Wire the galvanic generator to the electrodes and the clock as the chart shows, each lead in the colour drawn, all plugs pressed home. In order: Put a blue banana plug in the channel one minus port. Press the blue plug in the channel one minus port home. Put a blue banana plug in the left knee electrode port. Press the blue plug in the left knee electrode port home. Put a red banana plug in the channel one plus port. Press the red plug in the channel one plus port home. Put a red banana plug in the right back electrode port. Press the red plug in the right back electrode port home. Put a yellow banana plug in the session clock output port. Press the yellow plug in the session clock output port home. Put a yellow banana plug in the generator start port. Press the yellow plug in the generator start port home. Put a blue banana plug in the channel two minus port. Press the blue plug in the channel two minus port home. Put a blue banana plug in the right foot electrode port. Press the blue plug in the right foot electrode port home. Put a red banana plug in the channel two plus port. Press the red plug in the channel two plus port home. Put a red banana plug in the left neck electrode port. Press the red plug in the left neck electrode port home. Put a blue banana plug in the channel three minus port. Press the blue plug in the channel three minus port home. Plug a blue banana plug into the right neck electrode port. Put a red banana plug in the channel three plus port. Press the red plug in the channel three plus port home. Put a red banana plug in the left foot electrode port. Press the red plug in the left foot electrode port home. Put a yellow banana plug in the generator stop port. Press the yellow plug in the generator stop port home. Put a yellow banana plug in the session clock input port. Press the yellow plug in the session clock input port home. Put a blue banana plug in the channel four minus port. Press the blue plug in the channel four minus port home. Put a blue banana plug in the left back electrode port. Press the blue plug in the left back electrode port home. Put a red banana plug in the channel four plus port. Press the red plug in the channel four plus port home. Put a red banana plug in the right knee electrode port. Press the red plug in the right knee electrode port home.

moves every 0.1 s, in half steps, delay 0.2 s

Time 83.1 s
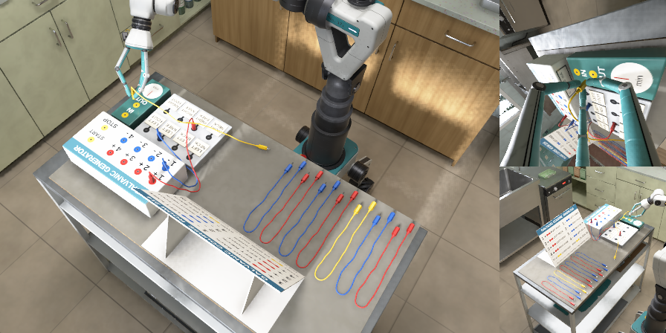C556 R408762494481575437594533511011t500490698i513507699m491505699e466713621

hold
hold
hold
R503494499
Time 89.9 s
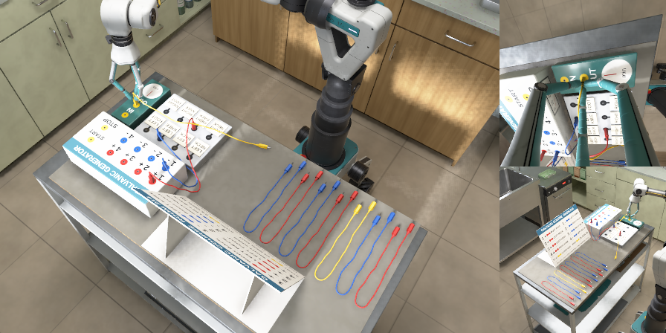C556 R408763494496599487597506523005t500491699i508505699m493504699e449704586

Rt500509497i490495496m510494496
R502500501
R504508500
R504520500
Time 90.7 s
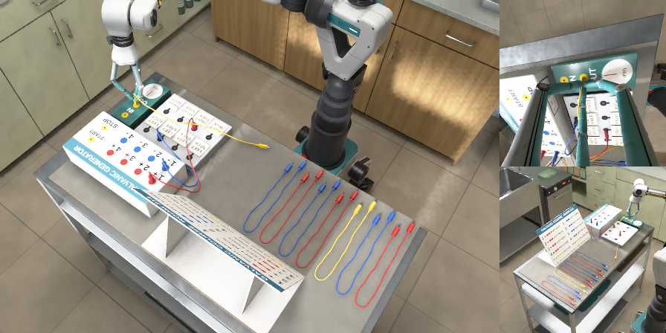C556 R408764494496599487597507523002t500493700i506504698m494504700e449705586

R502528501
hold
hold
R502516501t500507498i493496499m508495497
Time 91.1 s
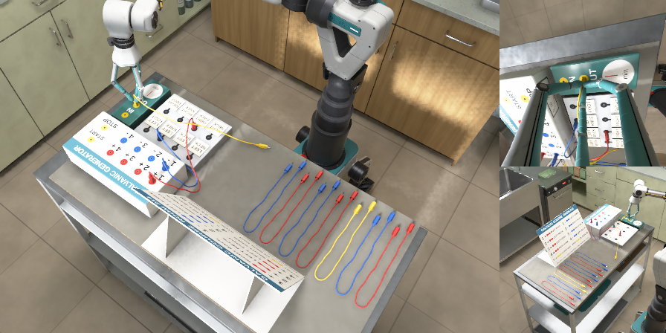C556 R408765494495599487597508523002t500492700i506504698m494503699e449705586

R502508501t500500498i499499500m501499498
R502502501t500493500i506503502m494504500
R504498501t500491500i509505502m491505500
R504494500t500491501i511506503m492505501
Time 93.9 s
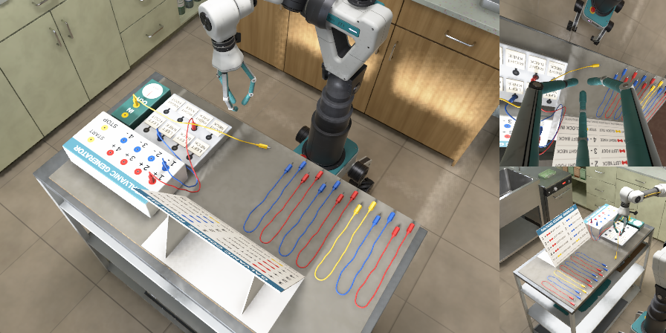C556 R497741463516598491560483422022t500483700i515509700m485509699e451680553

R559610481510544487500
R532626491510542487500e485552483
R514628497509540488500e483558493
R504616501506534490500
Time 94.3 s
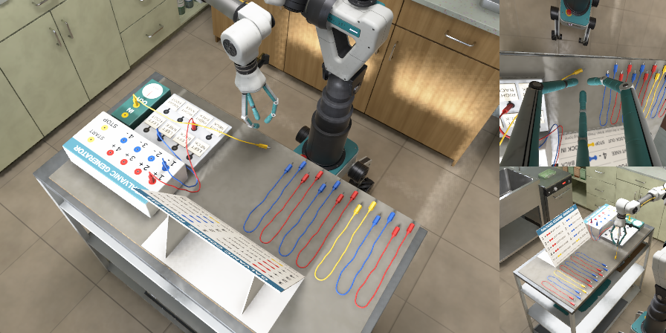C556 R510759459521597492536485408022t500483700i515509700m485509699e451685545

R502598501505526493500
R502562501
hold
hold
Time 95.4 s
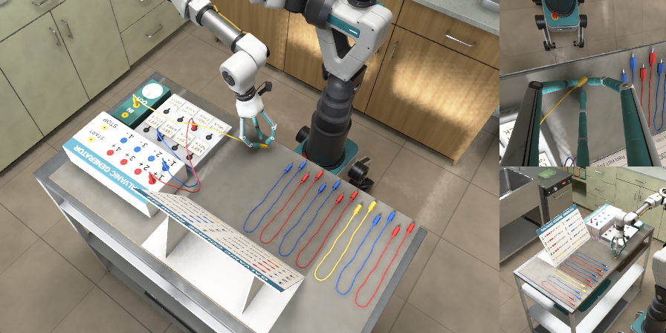C556 R510778459525597492519487403022t500483700i515509700m485509699e448694544

R504528500500478500500e500512489
R505520498e498514495
R509512499e499508497
R511508500
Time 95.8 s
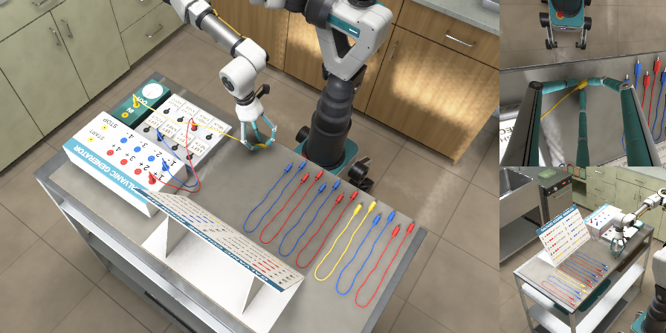C556 R510782459526597495529487405022t500483700i515509700m485509699e448695542

R509504499
hold
hold
Rt500503500m502499500
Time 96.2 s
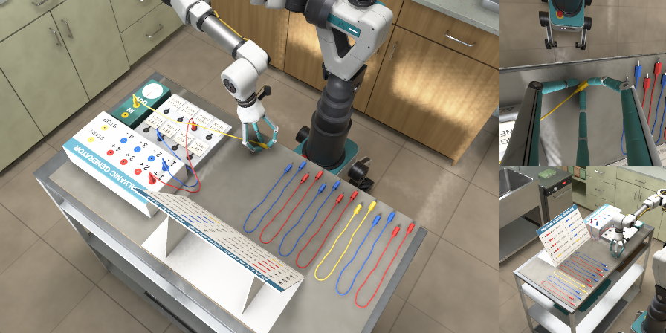C556 R512783459526597494530487405022t500483700i515509699m485509699e448696541

Rt500505500m504498500
Rt500505500
Rt500505500m504498500
Rt500505500m504497500
Rt500502500i498500500m501499500
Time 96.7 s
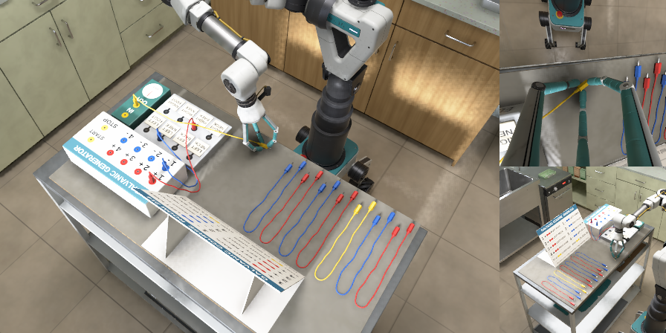C556 R512783459526596494530487405016t500488700i515508699m488507700e448696541

Rt500503498i496498499m503498498
hold
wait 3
R504482501t500507498i491495498m509494497
R504460501501498503500
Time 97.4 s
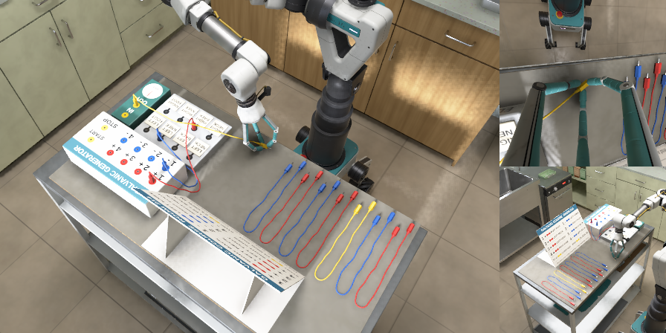C556 R512783459526596494530486405015t500489699i515508699m489507699e448696541

R504430501497494507500t500508498i490495497m510494497
R506408500493490512500t500508497i490495496m510493496
R507388503491488518500t500509496i489494495m512492495e515436512
R506372502490486520500t500510496i487493495m513491494e521424513
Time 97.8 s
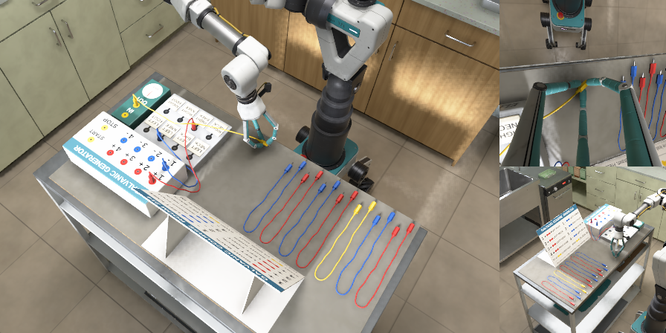C556 R512777459525597494531487406013t500490699i513507699m490507699e449693542

R496364500491484522500i486492495m515491494e524420516
R481366499491482522500t500511496i485491493m516490493e522432521
R449382497491482522500t500512496i483490493m517489493e515450532
R422404497491482522500t500513495i482490492m518488492
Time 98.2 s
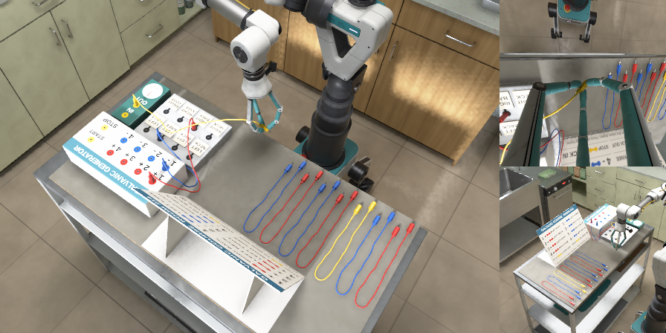C556 R511757459514598490540485410012t500490698i513507699m490507699e452681544

R396436497492482525500t500514495i480489491m519488491
R379464495492482525500
R371482494492482525500t500516494i478488490m521486490
R369490493494484526500
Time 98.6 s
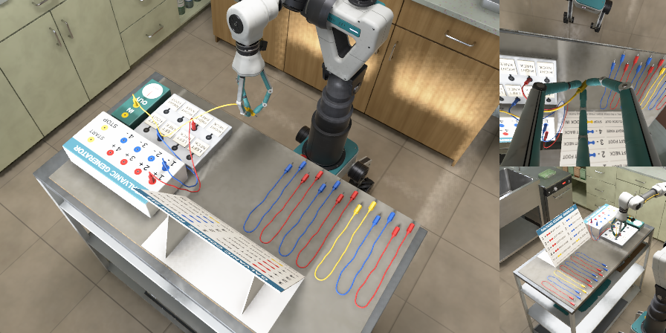C556 R498739458502599485552486416011t500491698i513507699m491507698e454674550

R369492493494484526500e488524541
R369494493494484526500t500518493i475486488m523485488e490522541
R369494493494484526500t500520492i472485486m526483487
R369494495495484528500t500517494i475486488m523485489
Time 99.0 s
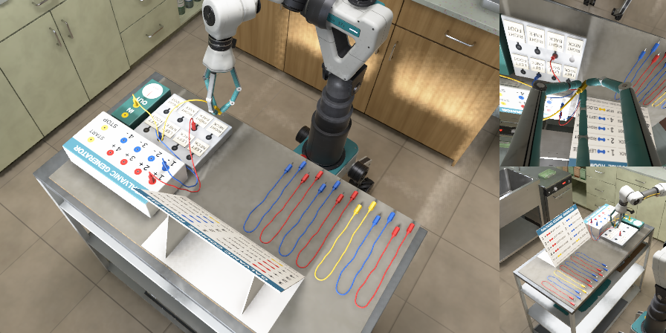C556 R471737457488597480563492423011t500491698i513507699m491507698e451679558

R369494493495484528500t500519492i472485486m526483487
R369494493495484528500t500521492i470484485m527482486
R371494494496484526500e493524523
R370494496498484527500t500520492e494520519
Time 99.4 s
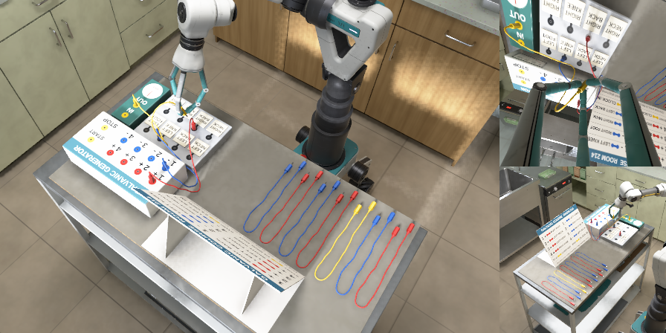C556 R450736455478594476570499429010t500491698i513507699m491506698e450682562

R371494494498484527500t500517494i474486488m523484489e495518517
R369494493497484529500t500519493i471485486m526483487
R369494493497484529500t500520492i470484485m527482486
R369494493499486530500
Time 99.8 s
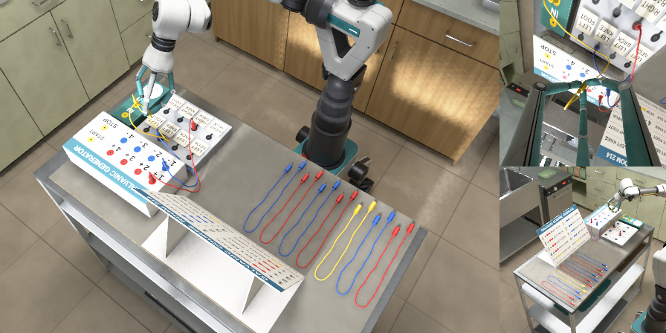C556 R425735454466590472577509436010t500492698i512507699m491507698e449686565

R369502493500486528500
R373516495500486528500
R390544495500488528500e492534503
R411570497499490525500
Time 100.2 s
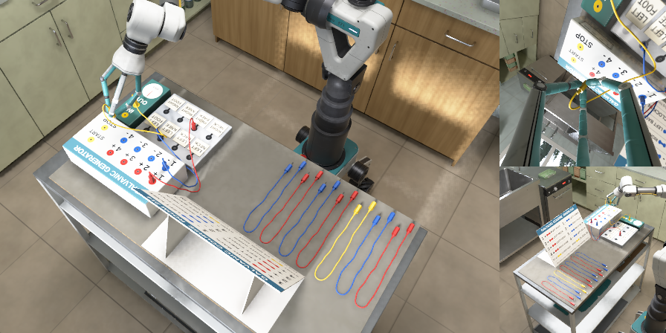C556 R398735452454583467580523445010t500492698i512507699m491506698e448691565

R443586497500494517500t500522491i472484486m527483486
R470584499
R492556499t500518493i475486489m523485489
R502526501t500514495i480489491m518487492
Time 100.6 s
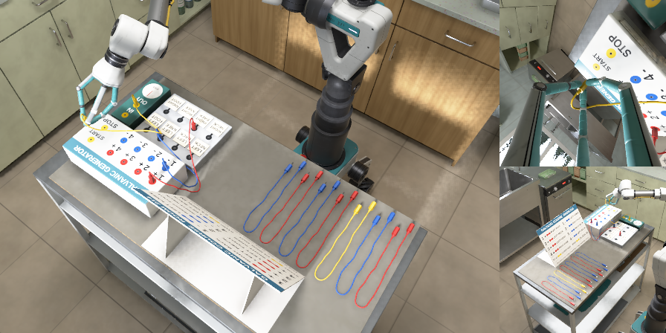C556 R383745452446577465580533449010t500492698i513507699m491507698e447696566

hold
hold
R504498500
hold
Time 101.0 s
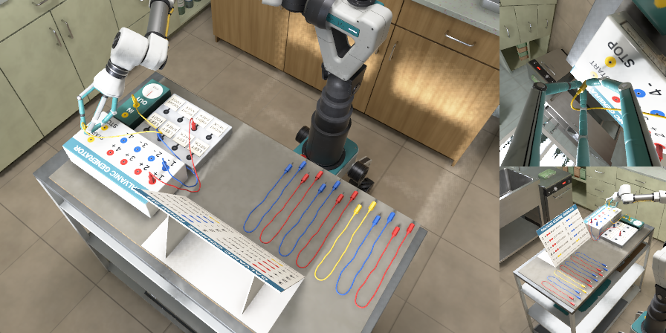C556 R381752451445576465579533449010t500492698i513507699m491507698e446699566

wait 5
R503494499
hold
hold
R504496501
hold
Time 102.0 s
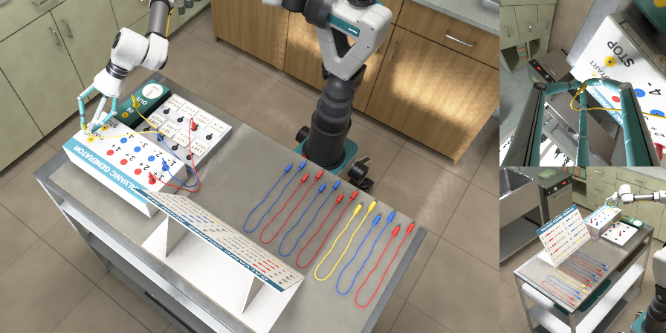C556 R381752451445576465579533449010t500492698i513507699m491507698e446699566

hold
R504506500498502499500
R503516499497506497500
R503520499
R503516499
R504510500
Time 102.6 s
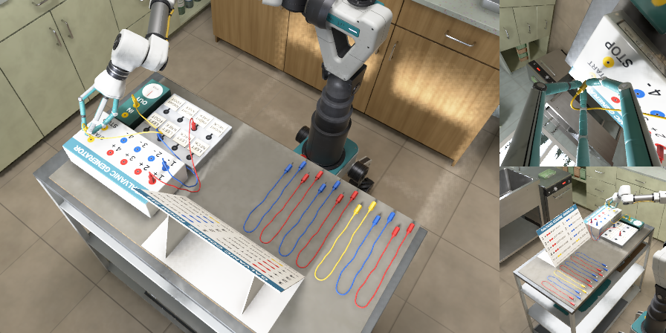C556 R381754451446576465579532447010t500492698i513507699m491507698e446700565

R504508501
R504510501
R504514501
R504512500
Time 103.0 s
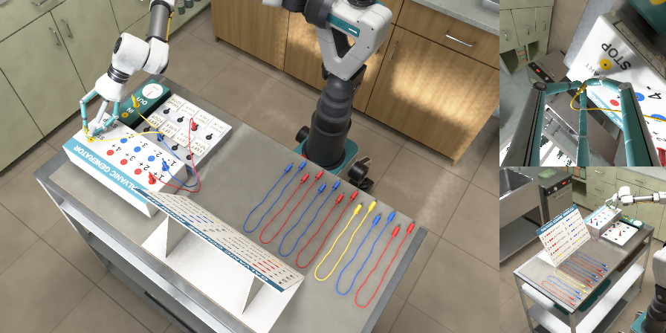C556 R381757451446576465578531447010t500492698i513507699m491507698e446701565

Rt500517494i477487490m522486490
Rt500519492i475486488m525484488
Rt500522491i472484486m528483486
hold
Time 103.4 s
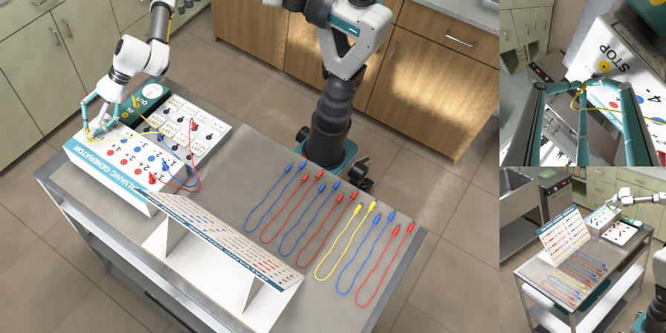C556 R381758451445576465578532446009t500492698i512506699m491506698e446702566

R502504501
R502510501
R502518501
R503520499501500498500
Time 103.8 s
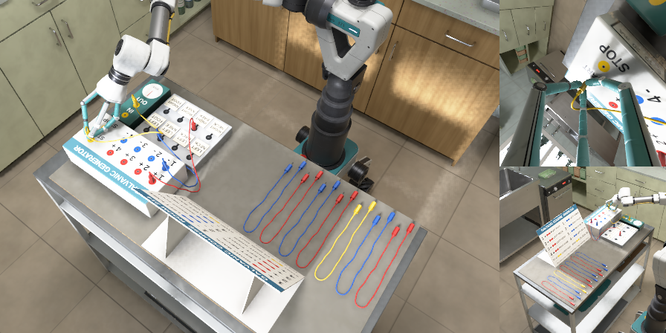C556 R381758451445576465578532447009t500492697i512506698m491506698e446702566

Rt500521492i473485487m527483487
R503504499t500514495i480489492m520488491e501496498
R503496499t500501499i494497498m506496498
R503492499t500493501i503503501m496503501
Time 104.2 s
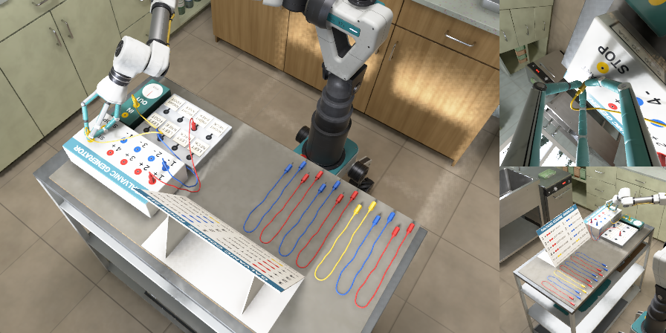C556 R381759451446576465578531446008t500491698i511505698m491505698e446703565

R502492501501500498500t500492502i504504502m494504502
R498486499509500488500t500493502i505504502m494504501
R495480496517500474500t500497501i503502501
R495472491525498465500i501500500m499500500
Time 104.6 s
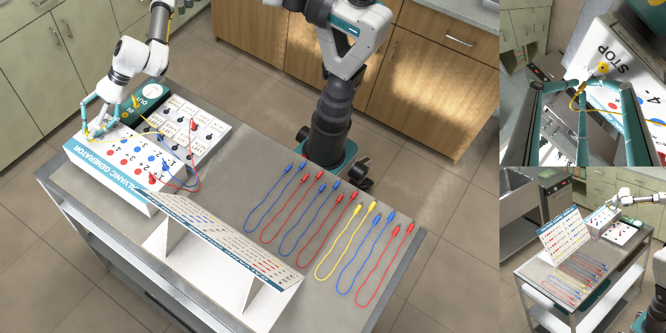C556 R381759451447577465579531447020t500484699i514508699m486508700e446701565

R497472492526498461500m501499500
R497468492526498461500t500501500
R497470492526498463500i499500500
R499478493524498467500
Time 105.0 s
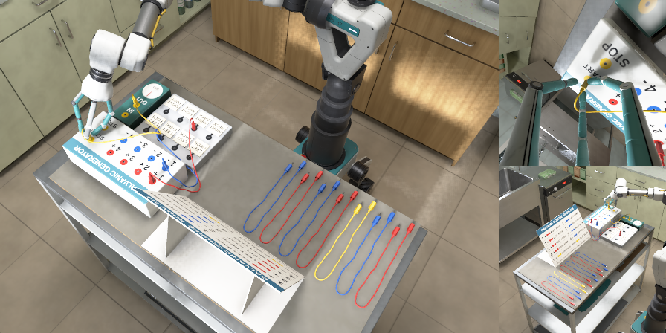C556 R381755451467592478585519451023t500482700i516509700m485508699e447695549

R500486496520498471500
R499492497518500477500
R503494499513500484500
hold
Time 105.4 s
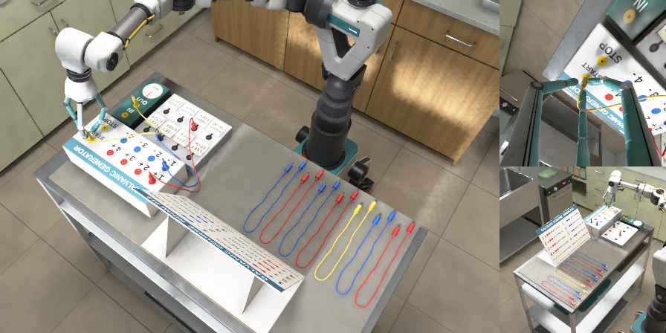C556 R381753451484598489588509454021t500483700i515509700m486508699e451693533

Rm498501501
hold
hold
hold
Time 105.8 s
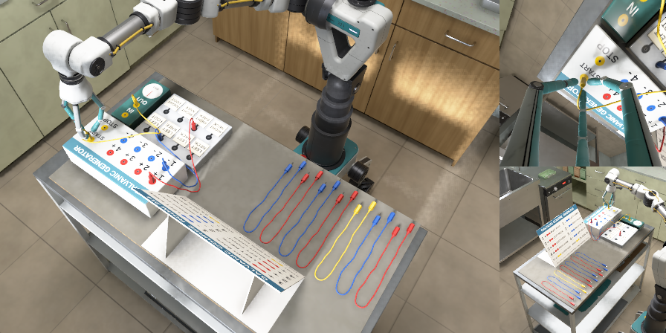C556 R381753451489599493589506455022t500483700i515509700m485509700e456693519

R506498502m499500500
R507498503500500500500
R509500506
hold
Rm499500499
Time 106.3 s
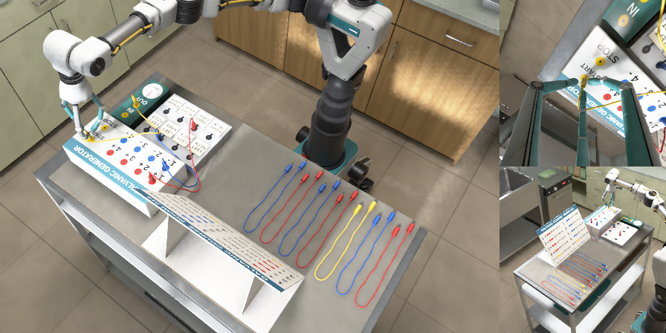C556 R381753451489599493589507455022t500483700i515509700m485509700e456693519

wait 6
Rm499500501
hold
hold
hold
Rm500499500
hold
hold
hold
hold
R504496500t500504500i497498500m503498500
R503494497t500504499i497498499m504498499
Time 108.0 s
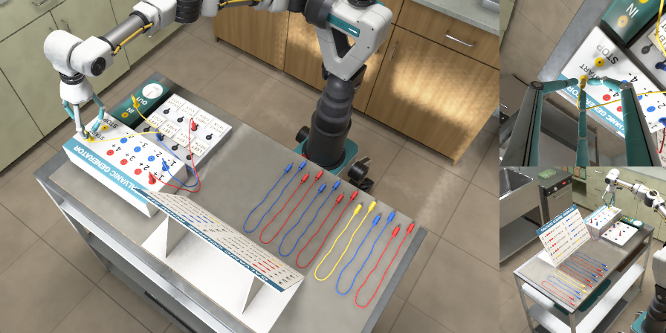C556 R381753451489599493589507455022t500483700i515509700m485508700e456693520

Rt500508497i491495497m509495497
R504496501t500505500i497498500m503498500
Ri498499501m502499501
Rt500502502i499499502m501499502
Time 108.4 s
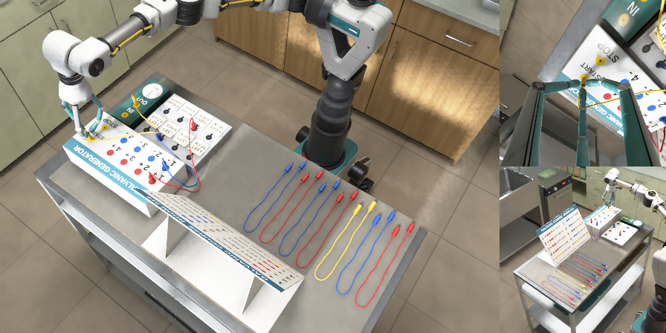C556 R381753450489599493589506455008t500490698i509505698m492505698e457694518

Rt500505500i497498500m503498500
Rt500502500i496497500m504497500
Ri495497500m500499500
hold
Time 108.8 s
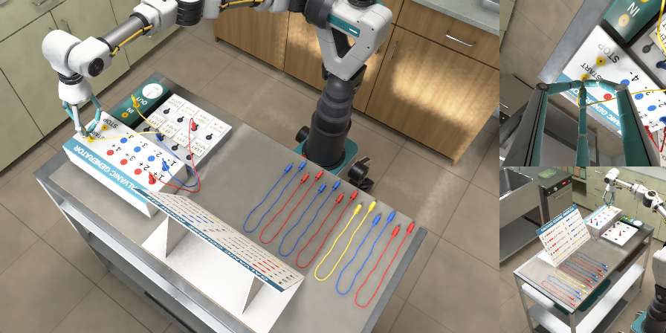C556 R381753451489599493589507455005t500492700i507504700m492505700e457694518

Rt500501499i494497499m500500499
Ri494496499
Ri494496499
Rt500505498i495497497m506497498
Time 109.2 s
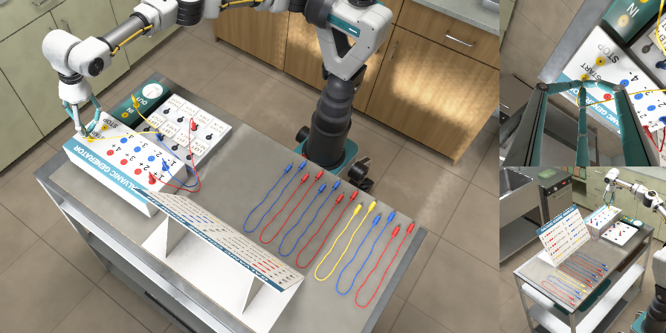C556 R381753451489599493589507455004t500491700i505503700m491505700e457694518

Rt500509497i490494495m510494496
R506502502
R506512502
R506526502
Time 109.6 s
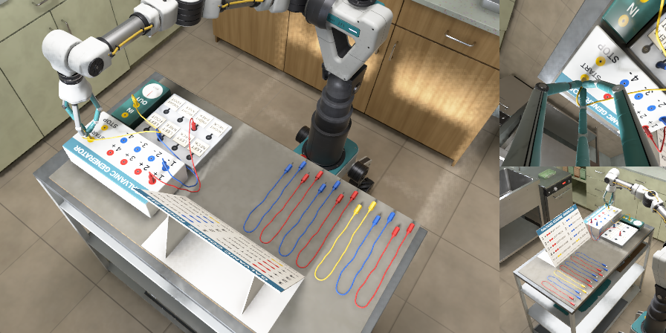C556 R381753451489599493589507455002t500492699i504502700m492505699e457694518

R506540502i491495496
R502548501
R499548502
hold
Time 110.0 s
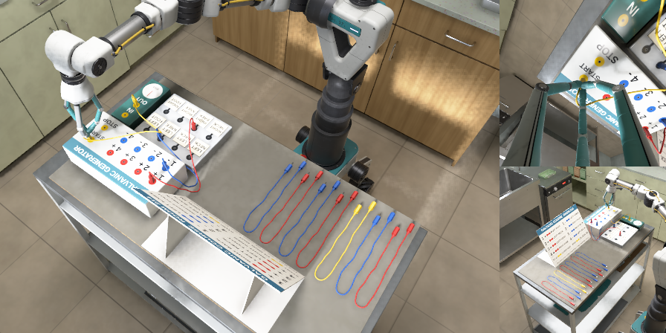C556 R382754451488599492589507455000t500492699i502501697m492505699e456694520

R498546499
hold
hold
R498522499
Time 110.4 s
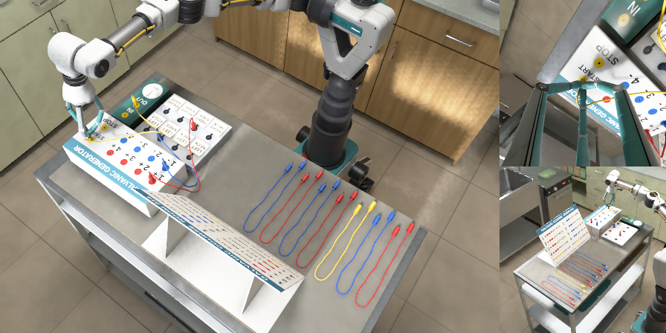C556 R382755451488599492589507455000t500493699i502501697m492505698e455696520

R498510499t500503499i498498500m506496499
R499502497t500495500i507503501m499500500
R499498497t500490501i512507502m494503501
R500496500t500490501i514507502m492503501
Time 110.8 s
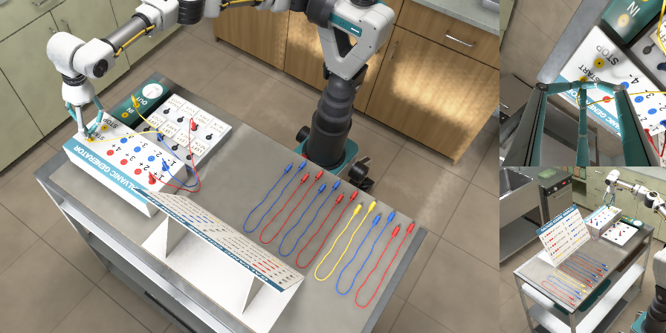C556 R382755451489599493589507455000t500493699i502502697m492506699e456696520

R504492501t500494501i512507503m491503502
Ri504502501m493502501
Ri499500500
hold
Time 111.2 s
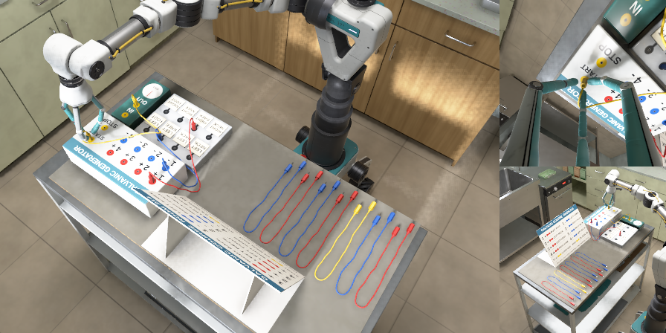C556 R380755451489599493589506455023t500482700i517510700m486509700e456695519

Rt500501500
hold
hold
Rm499500500
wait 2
R507496505t500505500i496497500m504498500
R507494505t500506500
Rt500506500i496497500m504498500e506496491
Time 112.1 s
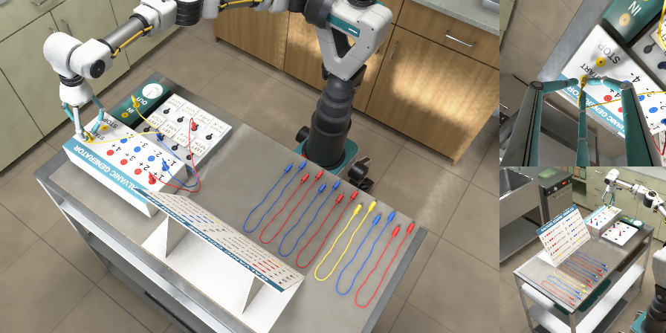C556 R381755451489599493589507455023t500483700i515509700m484509700e456695519

Rt500506500i495497500m504498500
R506496502t500506500i495498500m504497500
Rt500506500i495498500m504497500
Rt500501500i495497500m504497500
